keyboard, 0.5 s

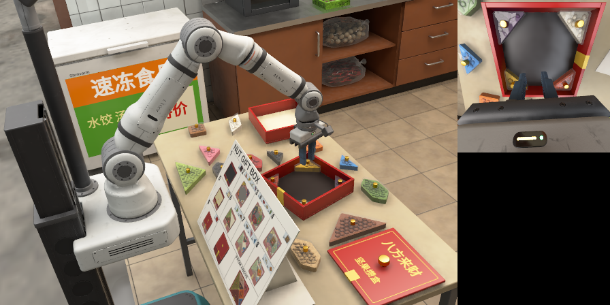R 173 867 1256, -1 100 2, -77 1 -63, 27. Base. Camera 983, -5 55 84, 100 9 0

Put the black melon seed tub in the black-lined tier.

> a130 r1 w50 i2 q8 j1
